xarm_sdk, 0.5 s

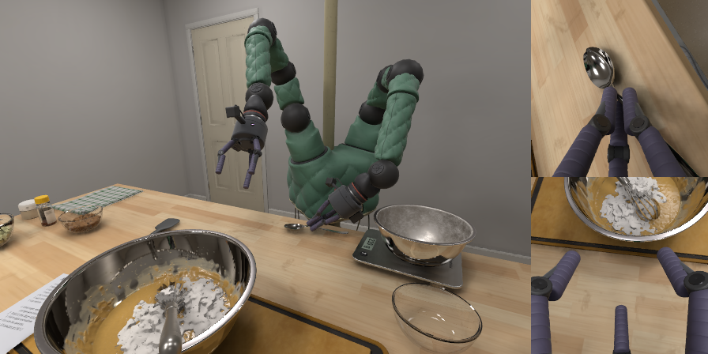R 496 -501 1135, 62 -39 -68, -23 -92 32, 80. L 413 -280 931, -35 -67 -66, -62 69 -37, 8. Camera 1083 -587 1311, -93 23 -29, 26 96 -5
right.set_servo_cartesian([495.6, -500.8, 1135.2, 154.7, -41.1, 3.5])
right.set_gripper_position(663)
left.set_servo_cartesian([413.4, -280.4, 931.3, -150.4, -40.9, -158.7])
left.set_gripper_position(63)

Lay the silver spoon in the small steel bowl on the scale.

right.set_servo_cartesian([495.7, -500.8, 1135.1, 154.7, -41.1, 3.5])
left.set_servo_cartesian([413.7, -280.4, 972.2, -150.6, -40.7, -158.6])
left.set_gripper_position(3)
